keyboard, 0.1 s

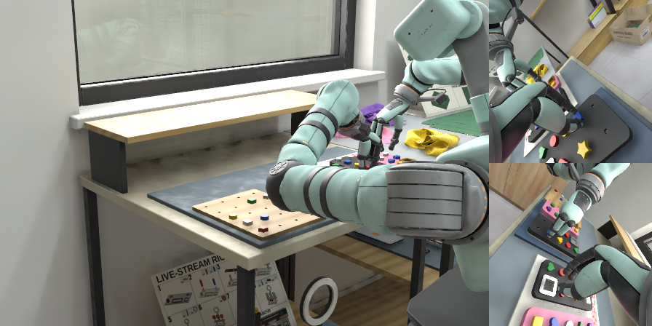R 340 394 1494, -2 100 -1, -95 -2 -32, 15, tips 12 25 104, 18 53 105, 3 53 106. L 278 423 1389, 1 100 1, -75 2 -66, 4, tips 13 -26 105, 14 -49 106, 5 -36 55. Base. Camera 479, 0 28 96, 100 0 0

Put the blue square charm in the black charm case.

L> f2 x4
